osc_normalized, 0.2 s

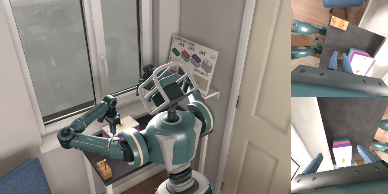R 574 -185 264, -5 27 -96, -98 -18 0, 110. L 365 163 256, 0 1 -100, 99 11 0, 15. Base. Camera -782 658 1240, 72 -46 -52, -55 -84 -2

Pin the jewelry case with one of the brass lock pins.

[0.000, 0.000, 0.000, 0.000, 0.000, 0.000, -1.00, 0.095, -0.127, 0.039, 0.002, 0.003, -0.012, 1.00, 0.000, 0.000, 0.000]
